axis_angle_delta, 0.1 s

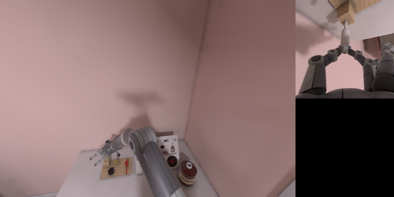R 665 545 200, 32 65 -70, -90 44 0, 16, tips 0 -21 175, 30 111 168, 0 18 177, -30 110 169. Base. Camera 33 157 979, 92 0 -39, 0 -100 0

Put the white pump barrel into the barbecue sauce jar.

position: 0.0 0.0 0.9; rotation: -0.01 0.01 1.00 1.0; gripper: 0.2; thumb: 0.0 2.0 -0.8; index: 0.0 -0.8 0.5; middle: 0.0 -2.9 -1.4; ring: 0.0 -0.3 0.2
